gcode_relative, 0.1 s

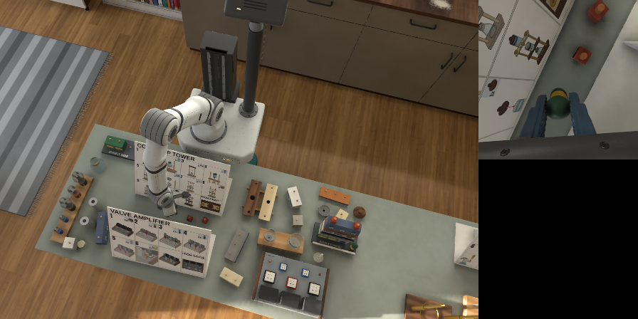R 422 -62 850, -7 11 -99, 87 50 0, 26. Base. Camera 824 285 2474, -39 -7 -92, -24 97 3

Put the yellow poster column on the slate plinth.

G91 G1 X-4.2 Y-20.2 Z16.5 A0.0 B0.0 C0.0 S0.0
